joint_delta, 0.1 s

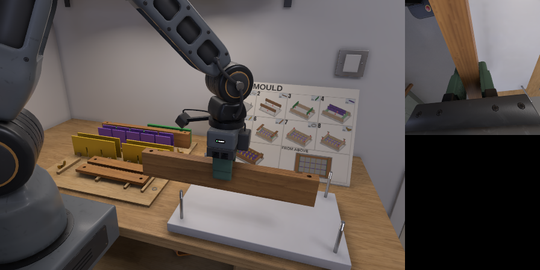R joints 52 15 120 0 44 -142, 294 -298 170, 0 0 -100, 100 1 0, 24. Torso joints 578. Base. Camera -201 -400 463, 88 27 -39, 30 -96 1

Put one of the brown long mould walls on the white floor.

R551555423497519452476 B500500500
